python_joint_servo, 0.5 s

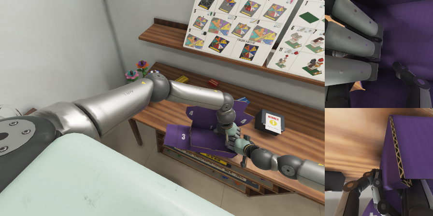R joints 74 52 -123 109 -5 -38 6, 549 -199 804, 60 21 -77, -37 93 -4, 12, tips 0 -9 145, 23 23 147, 0 20 147, -23 17 146. L joints 70 -1 -100 63 -49 -13 68, 559 -158 799, 17 -35 -92, -13 92 -37, 58, tips 0 40 145, 23 -37 147, 0 -36 146, -23 -38 146. Torso joints 784. Base. Camera 120 30 1501, 52 26 -81, 44 -90 0
right.servo_j([1.296, 0.909, -2.145, 1.907, -0.095, -0.665, 0.098])
right.gripper.move(0.012)
right.move_thumb(0.000, -0.009, 0.145)
right.move_index(0.023, 0.023, 0.147)
right.move_middle(0.000, 0.020, 0.147)
right.move_ring(-0.023, 0.017, 0.146)
left.servo_j([1.215, -0.026, -1.737, 1.100, -0.861, -0.228, 1.186])
left.gripper.move(0.058)
left.move_thumb(0.000, 0.040, 0.145)
left.move_index(0.023, -0.037, 0.147)
left.move_middle(0.000, -0.036, 0.146)
left.move_ring(-0.023, -0.038, 0.146)
torso.move(0.784)
base.move(0.000, 0.000, 0.000)

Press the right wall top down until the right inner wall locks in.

right.servo_j([1.297, 0.912, -2.146, 1.908, -0.097, -0.672, 0.097])
right.gripper.move(0.000)
right.move_thumb(0.000, 0.017, 0.129)
right.move_index(0.023, 0.005, 0.141)
right.move_middle(0.000, 0.003, 0.141)
right.move_ring(-0.023, 0.003, 0.141)
left.servo_j([1.214, -0.028, -1.744, 1.092, -0.867, -0.232, 1.184])
left.gripper.move(0.064)
left.move_thumb(0.000, 0.039, 0.145)
left.move_index(0.023, -0.026, 0.145)
left.move_middle(0.000, -0.043, 0.148)
